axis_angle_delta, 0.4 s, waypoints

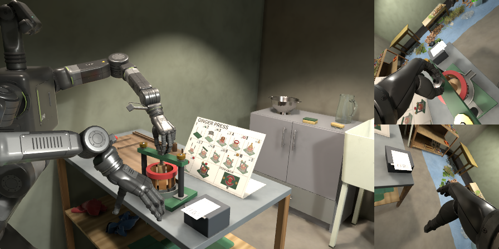R 402 -405 989, 0 0 -100, 99 -17 0, 96, tips 15 -12 123, 21 106 124, 4 106 125, -13 107 122, -28 104 102. L 484 13 998, 0 1 -100, -52 86 1, 27, tips 15 -23 125, 24 -64 126, 6 -65 126, -10 -41 66, -21 -39 59. Base. Camera 435 -1117 1434, 13 95 -28, 99 -13 1

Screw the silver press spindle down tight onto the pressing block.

right rotation: -0.80 -0.60 0.05 0.1; thumb: 0.0 0.0 0.0
left position: 0.0 0.1 0.0; gripper: 0.8; thumb: 0.4 -4.0 -1.7; index: -0.2 1.8 -0.7; middle: -0.1 1.6 -0.9; ring: -0.1 0.0 -0.5; little: 0.1 0.0 -0.4
base: 0.0 0.0 0.0
